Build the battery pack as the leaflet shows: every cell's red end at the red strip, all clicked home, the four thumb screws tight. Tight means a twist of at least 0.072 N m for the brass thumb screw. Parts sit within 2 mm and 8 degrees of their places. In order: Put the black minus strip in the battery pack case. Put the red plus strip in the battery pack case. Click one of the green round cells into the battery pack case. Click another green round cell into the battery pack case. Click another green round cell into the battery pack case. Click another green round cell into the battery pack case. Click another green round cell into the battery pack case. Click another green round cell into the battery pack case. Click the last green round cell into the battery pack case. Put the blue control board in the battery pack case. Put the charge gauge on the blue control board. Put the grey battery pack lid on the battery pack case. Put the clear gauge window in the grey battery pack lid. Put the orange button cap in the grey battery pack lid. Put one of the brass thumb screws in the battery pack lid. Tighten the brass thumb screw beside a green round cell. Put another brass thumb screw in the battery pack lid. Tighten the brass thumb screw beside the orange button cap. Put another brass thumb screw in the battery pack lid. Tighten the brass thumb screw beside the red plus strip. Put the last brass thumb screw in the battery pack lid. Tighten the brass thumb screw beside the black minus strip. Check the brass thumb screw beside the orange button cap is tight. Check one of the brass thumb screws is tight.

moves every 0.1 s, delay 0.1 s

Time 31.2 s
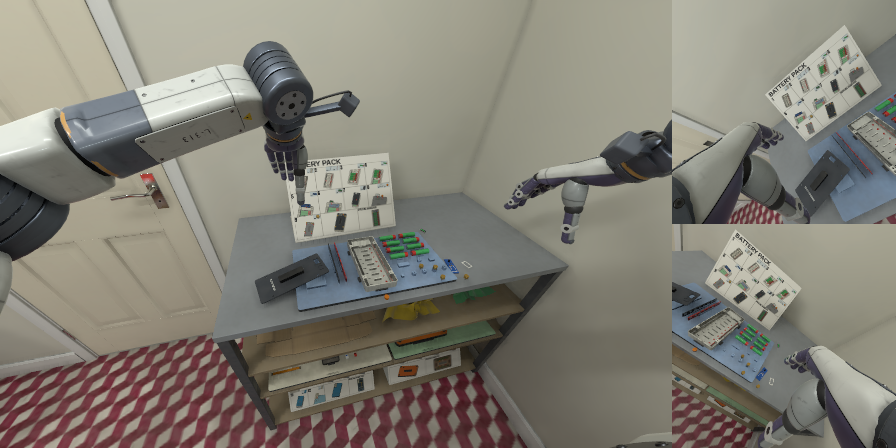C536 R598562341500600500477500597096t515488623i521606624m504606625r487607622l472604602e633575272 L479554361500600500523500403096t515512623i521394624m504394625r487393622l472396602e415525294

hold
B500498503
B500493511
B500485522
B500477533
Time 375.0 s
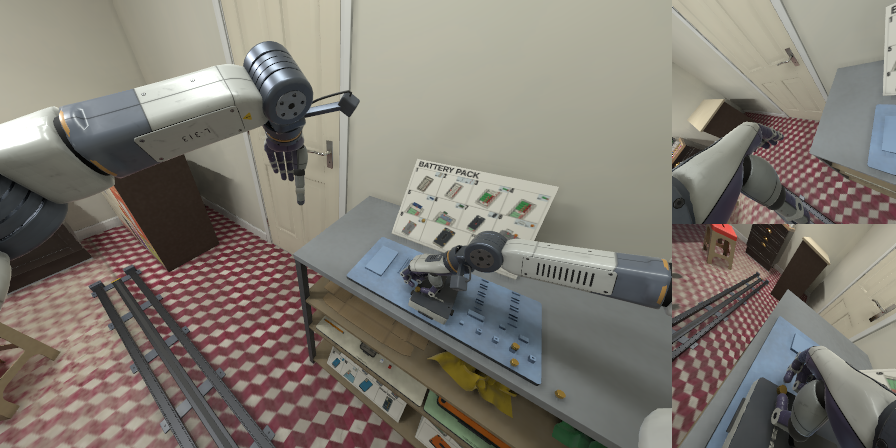C536 R557629352500600499414500550007t517531606i518563607m506544574r490541566l479539560e630555284 L479554361500600500523500403096t515512623i521394624m504394625r487393622l472396602e415525294

R499500500500457500500e489510520 Le500500500
R498499500500451500500
R498500499500445501500
R498500499500443501500
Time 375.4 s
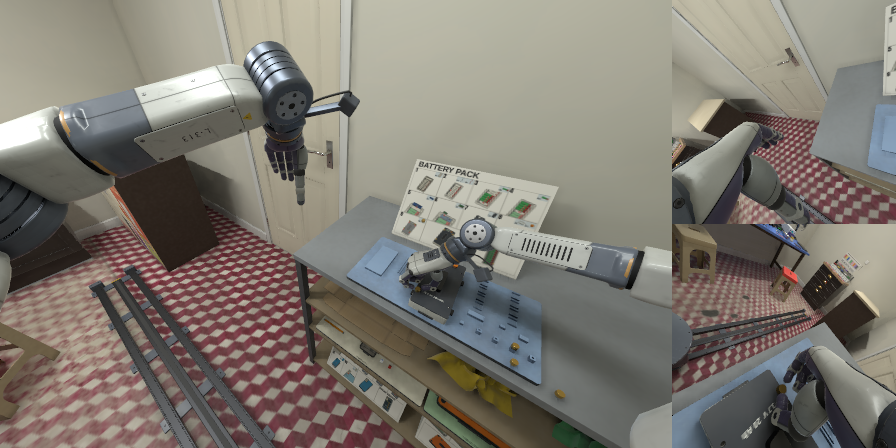C536 R556629351500600499400500499007t517531606i518563607m506544574r490541566l479539560e624559293 L479554361500600500523500403096t515512623i521394624m504394625r487393622l472396602e415525294

R499500499500442500500e467503542
R499500499500442500500
R499500499500442500500
R500500498500442499500e465496532
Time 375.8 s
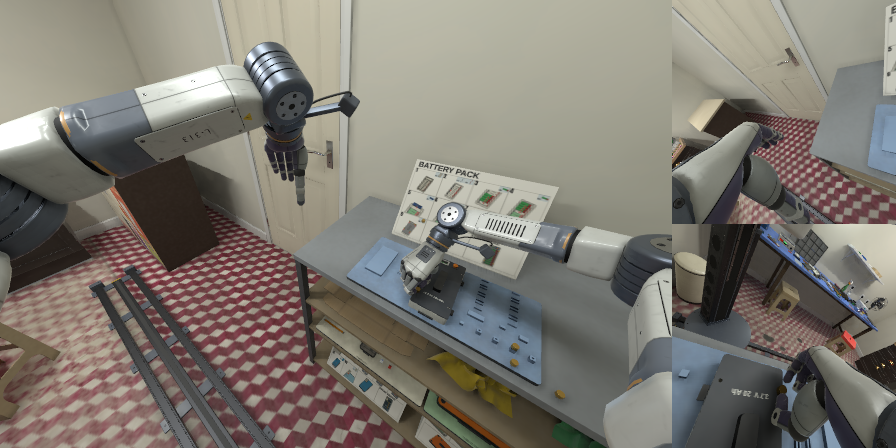C536 R556629351499600500429499430007t517531606i518563607m506544574r490541566l479539560e612561308 L479555361500600500523500403096t515512623i521394624m504394625r487393622l472396602e415525293

R501500499501448499500
R501500500501456498500e474492521
R501501500500472498500
R501502500500487499500
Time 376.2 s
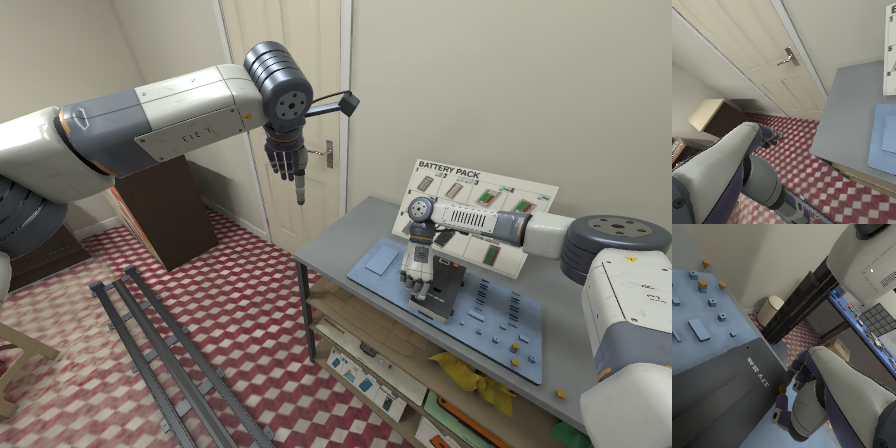C536 R556628350499600500490500400007t517531606i518563607m506544574r490541566l479539560e602557316 L479554361500600500523500403096t515512623i521394624m504394625r487393622l472396602e416525293

hold
hold
hold
hold
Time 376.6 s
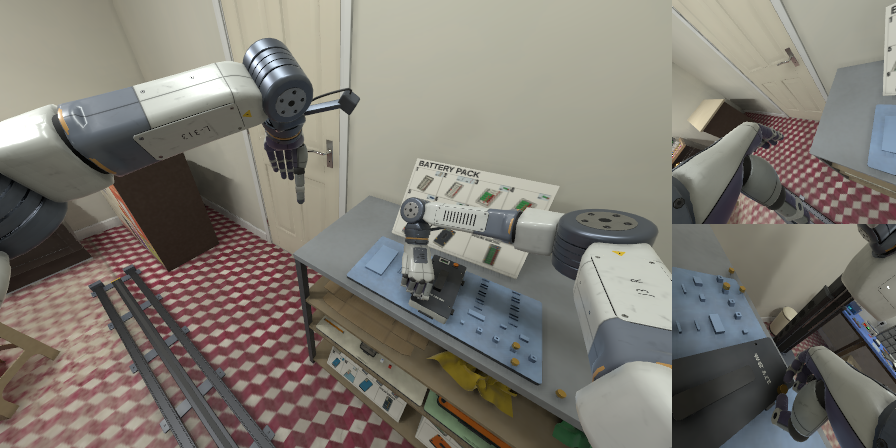C536 R556629350499600500493499400007t517531606i518563607m506544574r490541566l479539560e602558316 L479554361500600500523500403096t515512623i521394624m504394625r487393622l472396602e416525293

Rt501502500i500498500
Rt500505500i500495500
hold
Rt500498500i500495500
Rt500498500i500499500
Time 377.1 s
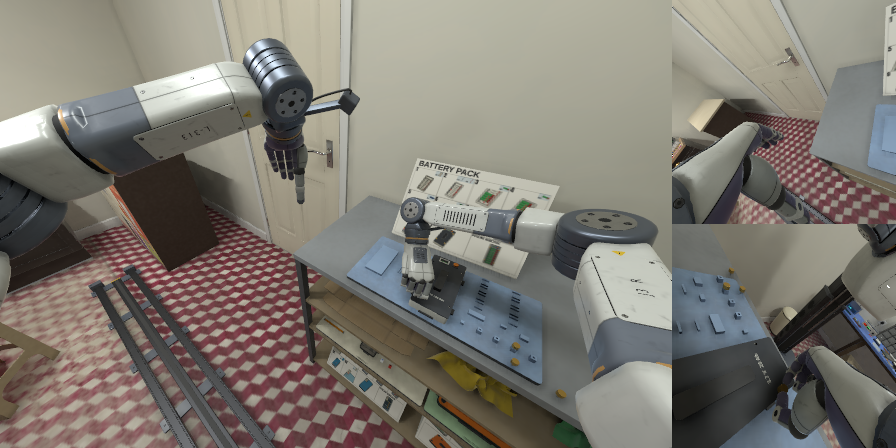C536 R556629350499600500493500400003t517533607i518559608m506544574r490541566l479539560e601558316 L479554361500600500523500403096t515512623i521394624m504394625r487393622l472396602e415525293

Rt501501499i501498499l500500499
Rt501505498i501496498m500500497r500500497l500500497
Rt501506497i501495497l501500497
Rm500500497r500500497
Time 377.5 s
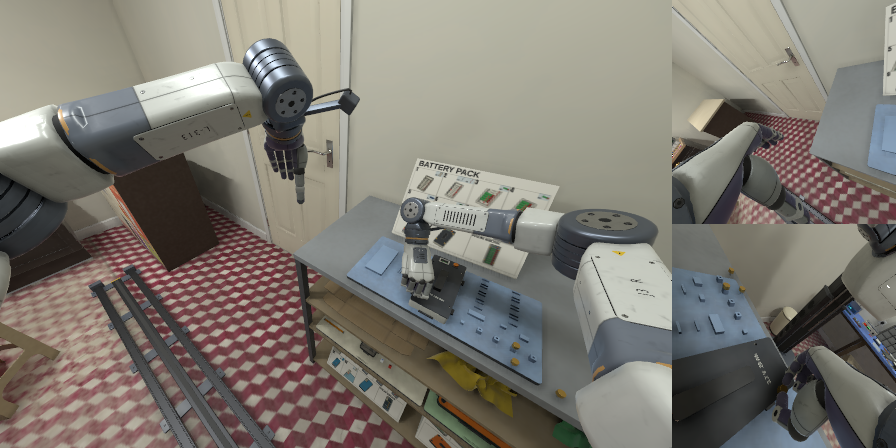C536 R556629350499600500493500400002t518534606i519558608m506544572r490541563l479539557e602558316 L479554361500600500523500403096t515512623i521394624m504394625r487393622l472396602e416525293

R500500500500509500500t500506498i501494497m500500497r500500497l501501497
R500500501500522499500m500500497
R500500501500538500500m500500497r500500497e519501486
R500501501500549500500m500500497r500500497l500500498
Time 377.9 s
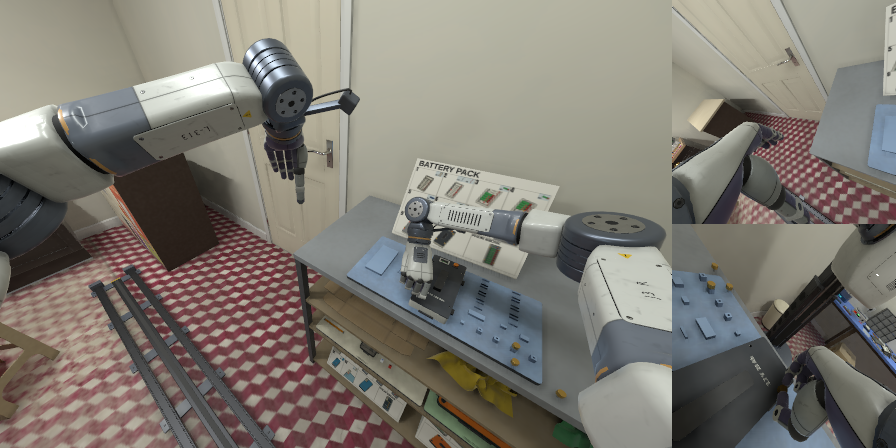C536 R556629351500600500460500409001t517534606i519558608m506544568r490541560l479540554e605559314 L479554361500600500523500403096t515512623i521394624m504394625r487393622l472396602e415525293

R500501502500555500500m500500497l500500498
R500501502500558500500e535498467
R500501501500558500500m500500497r499501498l500501499
R501501501500558500500
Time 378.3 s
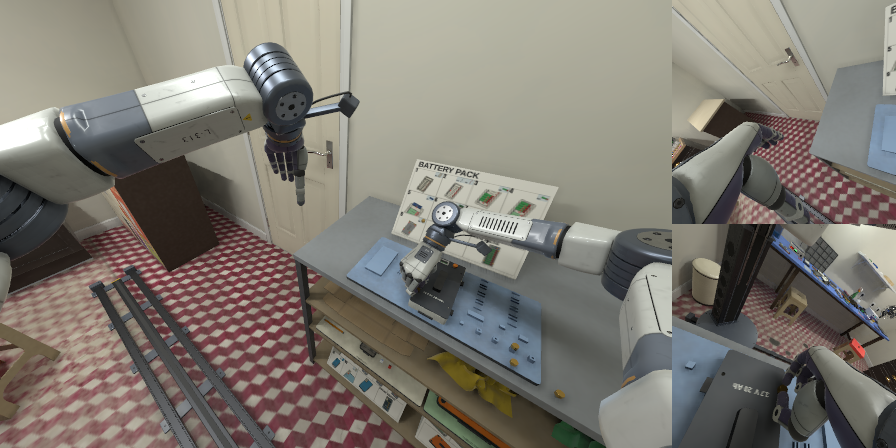C536 R556629351501600499411500454002t517534606i519558607m506544565r490541558l479540552e618558302 L479554361500600500523500403096t515512623i521394624m504394625r487393622l472396602e415525294

R501501501500557501500
R501501501500556501500t501506498m500501499r500501499l500501499
R501501501500552500500
R501501501500544500500
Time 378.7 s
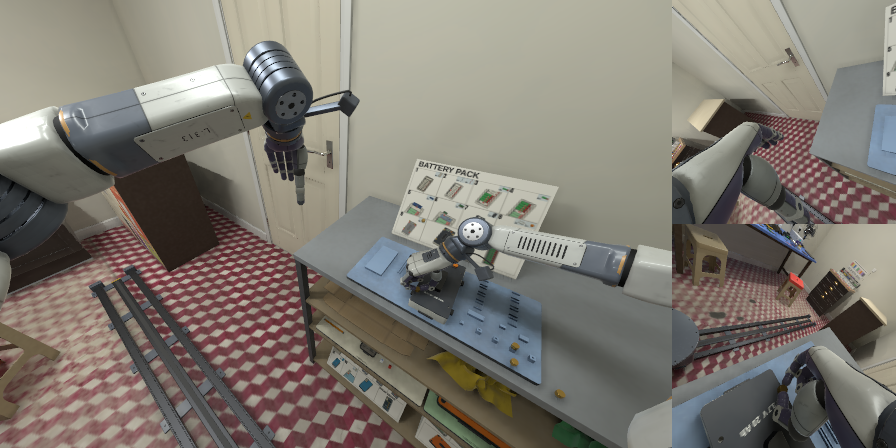C536 R556629352500600499404500526002t517534606i519558607m506545563r490542556l478542551e628558287 L479554361500600500523500403096t515512623i521394624m504394625r487393622l472396602e415525294

R500501500500539500500
R500501500500537500500
R500501500500537500500
R500501500500536500500
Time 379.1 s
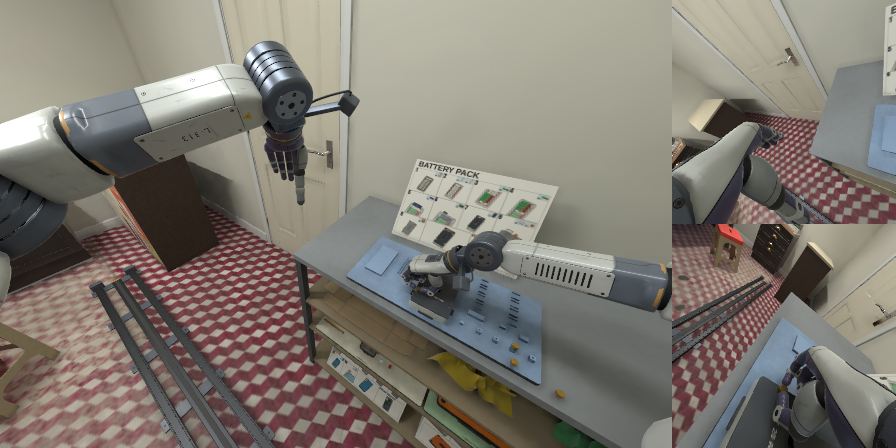C536 R557629351499600499429500571002t517534606i519558607m506545563r490542556l478542551e631558281 L479554361500600500523500403096t515512623i521394624m504394625r487393622l472396602e415525294

R500501500499537500500
R500501500499540500500
R500501500500542499500e493500516
R500501500500547499500
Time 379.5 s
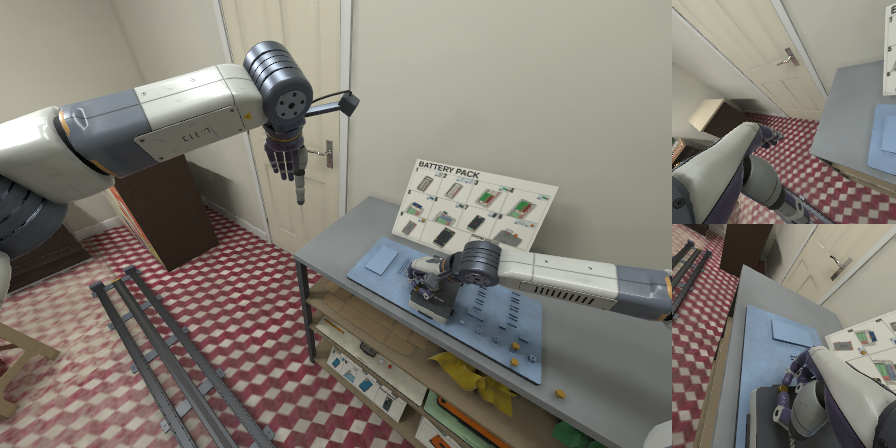C536 R557629351498600499473500596002t516534606i519558608m506545563r490542556l478542551e630558282 L479554361500600500523500403096t515512623i521394624m504394625r487393622l472396602e415525294

R500501500500553499500
R500501500499557499500e473502545
R500501500499558499500
R500501500499559498500
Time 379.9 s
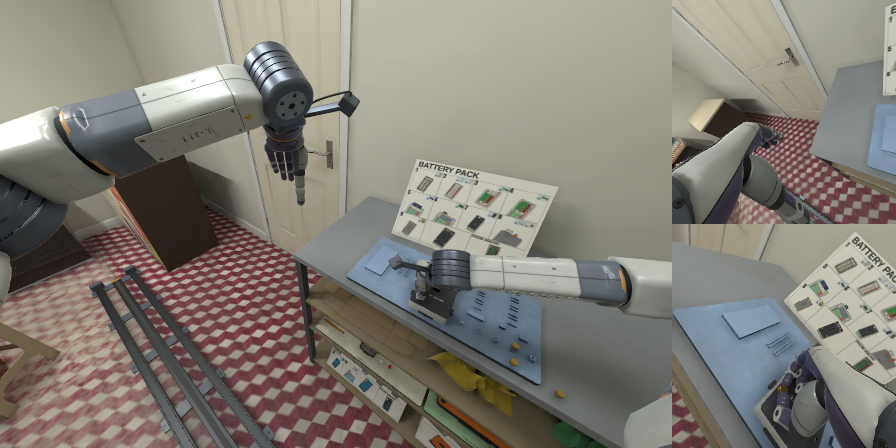C536 R557630351497600500552501585002t516534606i519558608m506545563r490542556l478542551e622559297 L479554361500600500523500403096t515512623i521394624m504394625r487393622l472396602e415525294

R500501500499559498500t503506497r500501499e458506546
R499501500498559498500
R499501500498558499500
R499501500498553499500e469504525
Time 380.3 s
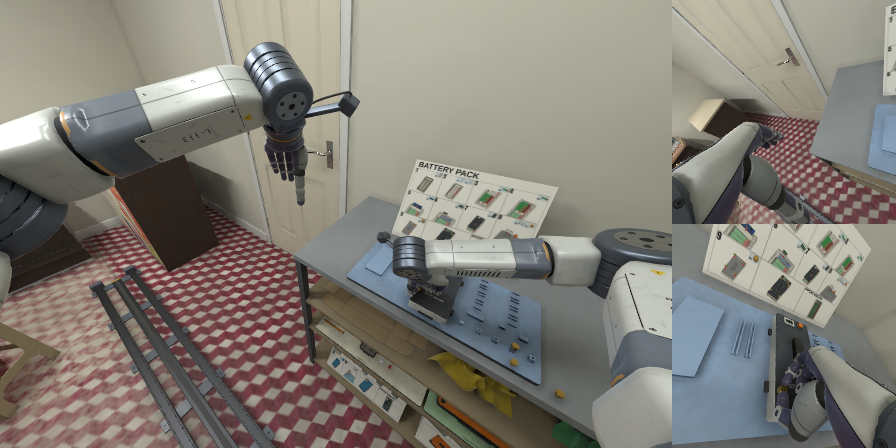C536 R557630350498600501594502533002t517534606i519558608m506545563r490543556l478542551e608563311 L479554361500600500523500403096t515512623i521394624m504394625r487393622l472396602e415525294

R499501500498544499500e475489520
R499500501498530499500
R499500501499515499500e491491507
hold
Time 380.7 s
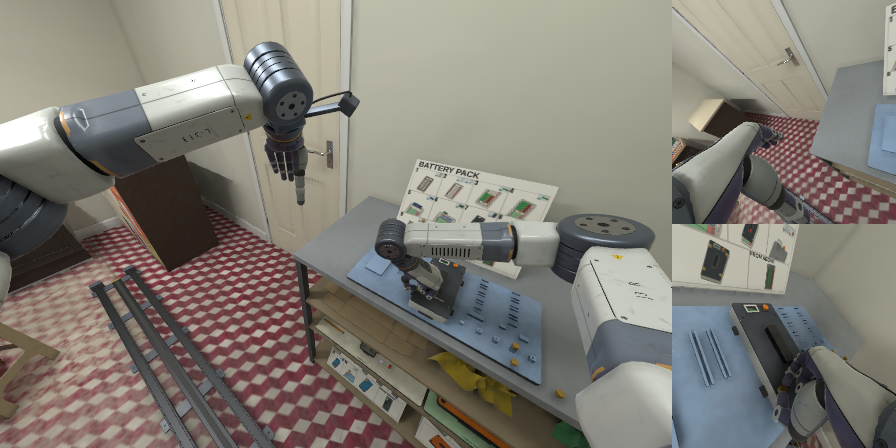C536 R557630350499600501599501489002t517534606i519558608m506545563r490543556l478542551e601559316 L479554361500600500523500403096t515512623i521394624m504394625r487393622l472396602e416525294

hold
hold
R500499501t501504498i500496498
R500498501499498500500t500501500i500499500e498492502
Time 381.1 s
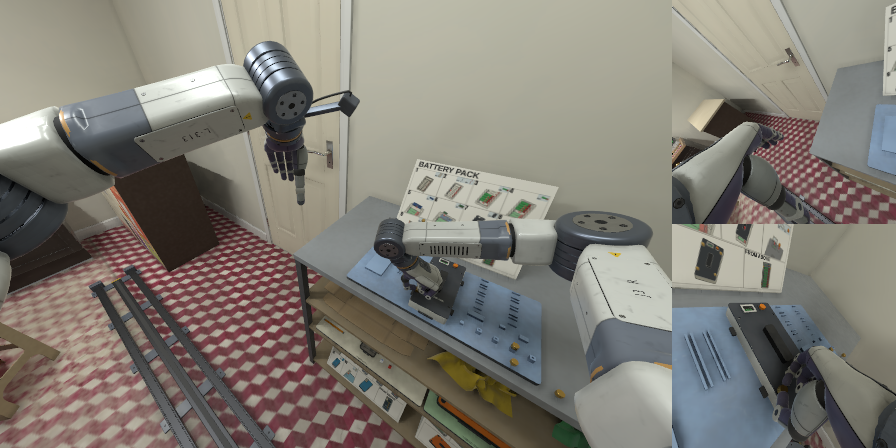C536 R557629350499600501599501489002t517534606i518558608m506545563r490543556l478542551e601559317 L479554361500600500523500403096t515512623i521394624m504394625r487393622l472396602e415525294

R500498501499487500500t500499500i500501500e501487499
R501499501499474500500t500496500i500503499
R501500500499459500500i500503499
R502500500500449500500t500498500i500503500m500500501r500500501l500500501e526491480
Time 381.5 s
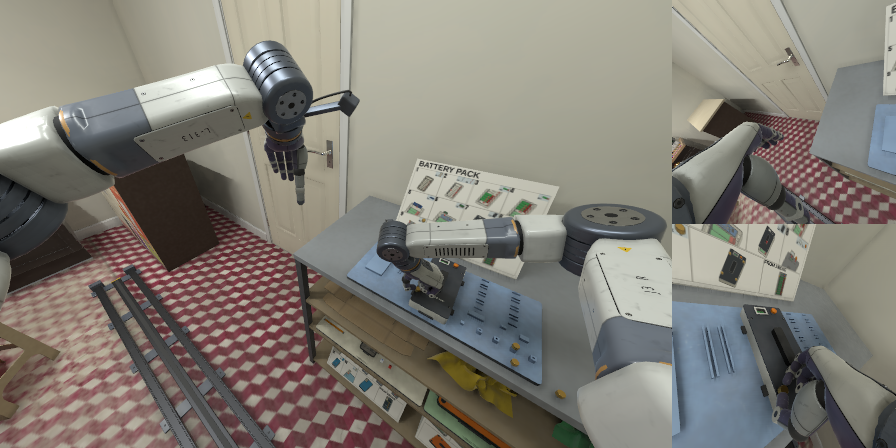C536 R557629350499600500596501529007t517530606i518561607m506545563r490543556l478542551e604555314 L479554361500600500523500403096t515512623i521394624m504394625r487393622l472396602e416525293

R501500500501443500500m500499506r500498504l500498504
R501499501501442500500r500497505l500499503
R500500501501442500500i499501500m500500506r500498506l501498505
R501500502501442500500m500500506l500500503
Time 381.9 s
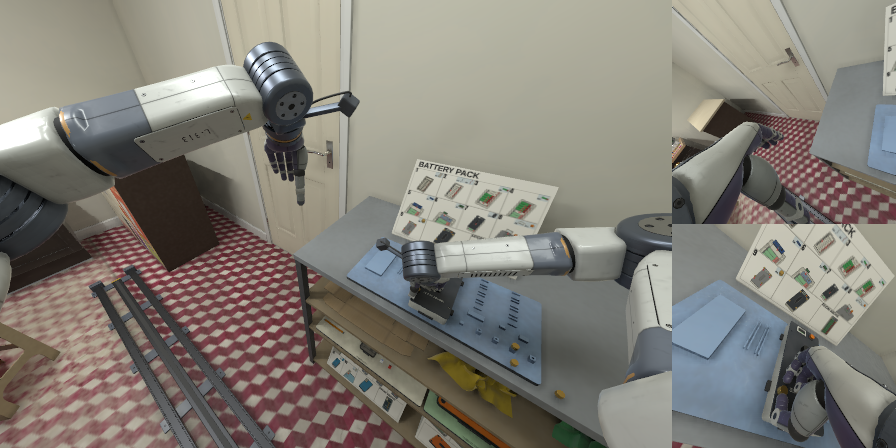C536 R557629351499600499556501583007t517531606i518563607m506544569r490540561l478540555e617554302 L479554361500600500523500403096t515512623i521394624m504394625r487393622l472396602e415525294

R501500501500442501500m500500505l500500503
R500499501500443501500m500500502r500500502l500500502
R500499501501448501500m500500502r500500502
R500500501501454501500r500500502l501500501
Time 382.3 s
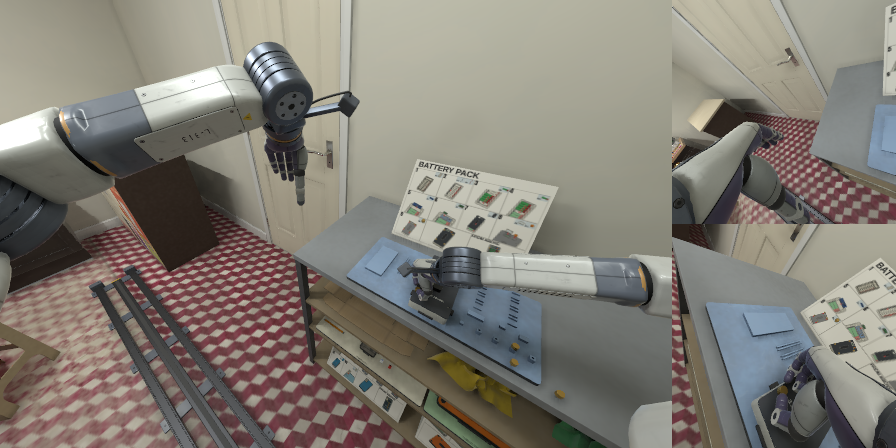C536 R557629351500600499484501599008t517531606i518564608m506544573r490540564l478540558e629556286 L479554361500600500523500403096t515512623i521394624m504394625r487393622l472396602e415525294

R500501502500458501500r500500502l501500501
R500500502500462501500
R500500502500465501500l500499501
R500500501500465501500
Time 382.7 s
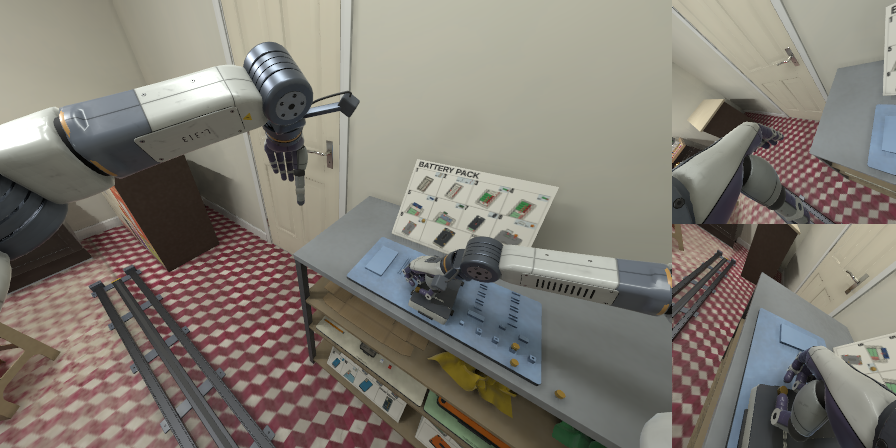C536 R557629351500600499437501577007t517531606i518564608m506543574r490540566l479539559e631556281 L479554361500600500523500403096t515512623i521394624m504394625r487393622l472396602e415525293

R500500501500464501500
R499500501501464501500
R499500500501464501500e493506514 Le500501500
R498500500500458501500
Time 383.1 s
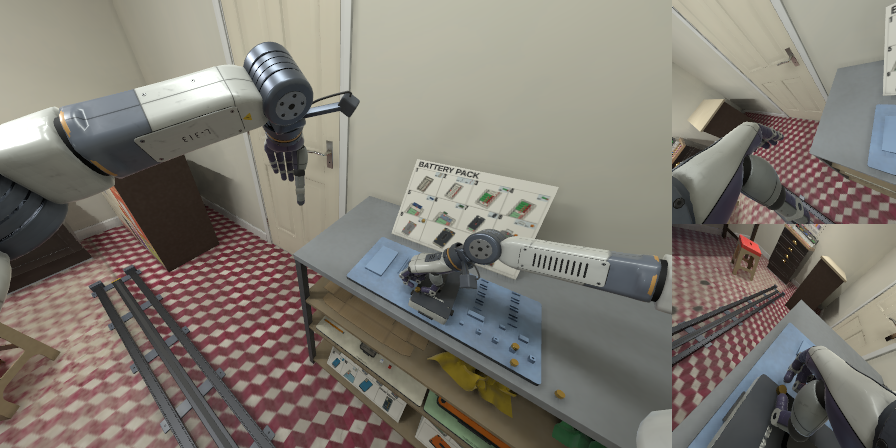C536 R557629352500600499408500539007t517531606i518564608m506543574r490540566l479539560e629556285 L479554361500600500523500403096t515512623i521394624m504394625r487393622l472396602e415525293

R498500499500449500500
R498499500500444501500
R498500499500441501500
R498500499500441500500
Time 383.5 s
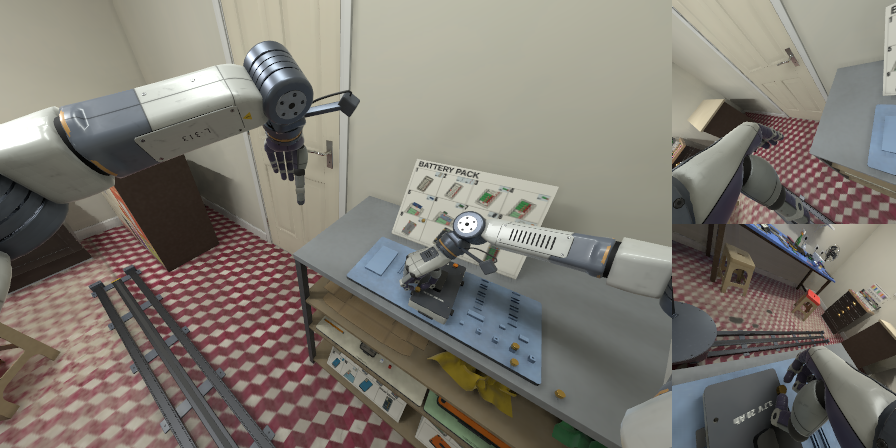C536 R556629351499600499405499470007t517531606i518564608m506543574r490540566l479539560e621559298 L479554361500600500523500403096t515512623i521394624m504394625r487393622l472396602e415525294

R499500499500441500500
R500500499500442499500
R500500498500442499500e464496533
R500500498501447499500
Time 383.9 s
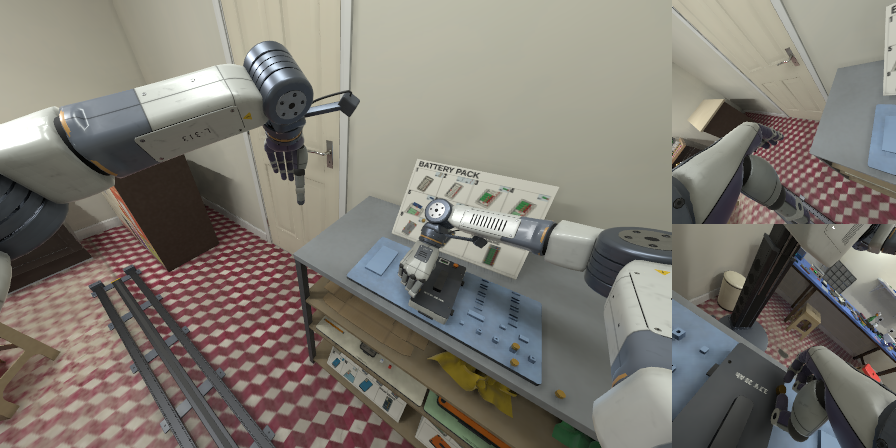C536 R555629351499600499454499411007t517531606i518564608m506543574r490540566l479539560e608560311 L479554361500600500523500403096t515512623i521394624m504394625r487393622l472396602e415525293

R501500500501457499500
R501501500500472499500e484496512
R502502500500487499500
hold
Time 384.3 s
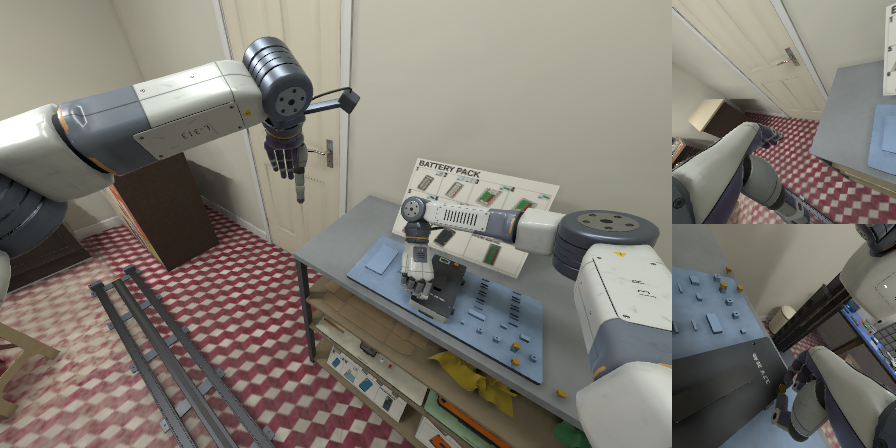C536 R556628351499600499494499400007t517531606i518564608m506543574r490540566l479539560e601557316 L479553361500600500523500403096t515512623i521394624m504394625r487393622l472396602e416525293

R501501500
R500501500500500499500
hold
hold
